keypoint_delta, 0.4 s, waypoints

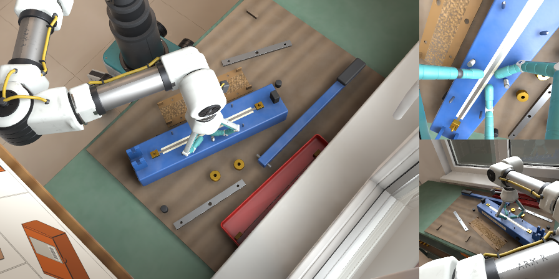R -63 1088 430, -4 99 10, 44 11 -89, 21, tips 0 -16 168, 14 8 167, -15 9 167. Base. Camera 1136, -4 93 36, 100 5 0

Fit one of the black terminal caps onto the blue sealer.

R527458524505499509503501488t500495500i505503501m497502501
